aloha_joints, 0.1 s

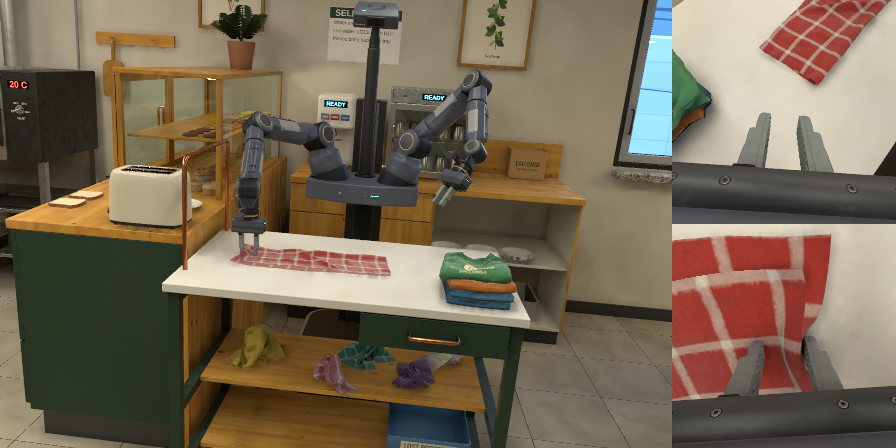R joints 29 70 22 59 -49 53 9, 601 -339 793, 4 3 -100, -2 -100 -3, 38. L joints 50 25 24 109 21 34 -101, 467 299 1000, 40 -50 -77, -78 -63 0, 25. Torso joints 591. Base. Camera 2503 169 1452, -96 -11 -27, -13 99 6
[0.873, 0.443, 0.427, 1.897, 0.374, 0.601, -1.764, 0.23, 0.509, 1.228, 0.389, 1.038, -0.850, 0.922, 0.150, 0.34, 0.591, 0.000, 0.000, 0.000]

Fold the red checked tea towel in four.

[0.872, 0.442, 0.427, 1.897, 0.374, 0.601, -1.763, 0.23, 0.505, 1.230, 0.386, 1.042, -0.851, 0.917, 0.158, 0.31, 0.591, 0.000, 0.000, 0.000]
